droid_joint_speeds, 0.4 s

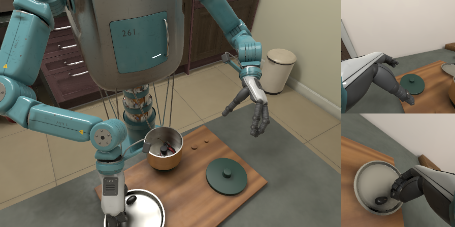R joints 52 39 -64 94 20 -79 81, 552 -258 35, 0 0 -100, 88 -47 0, 9, tips 15 33 125, 25 57 126, 7 58 126. L joints 23 39 -28 117 34 -48 56, 516 137 151, 19 -61 -77, -98 -6 -19, 96, tips 15 12 123, 24 -106 124, 7 -106 125. Torso joints 313. Base. Camera 818 -258 633, -62 34 -70, 47 88 0

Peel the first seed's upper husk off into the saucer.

[0.06, 0.05, 0.06, 0.14, 0.08, -0.15, -0.05, 1.00, 0.000, 0.000, 0.000, 0.000, 0.000, 0.000, 0.000, 0.000, 0.000, 0.00, 0.00, 0.00, 0.00, 0.00, 0.00, 0.00, 0.00, 0.000, 0.000, 0.000, 0.000, 0.000, 0.000, 0.000, 0.000, 0.000, 0.000, 0.000, 0.000, 0.000]
